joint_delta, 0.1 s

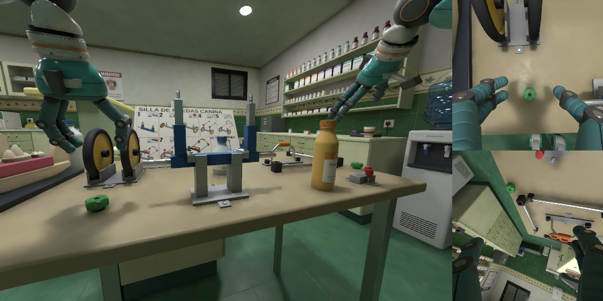R joints 63 76 -20 96 -128 86 105, 610 -465 1136, 68 -28 -68, 0 93 -38, 126, tips 0 -75 146, 12 74 147, -12 74 147. L joints 94 66 -62 107 -102 91 -24, 537 209 1045, 37 7 -93, 8 -100 -4, 66, tips 0 47 146, 12 -37 147, -12 -37 147. Torso joints 466. Base. Head -8 9. Camera 199 -13 1075, 98 -14 -15, -14 -99 0

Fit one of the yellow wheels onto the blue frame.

Rt500500500i500500500m500500500 L483528497527426461514489t500491500i500504500m500504500
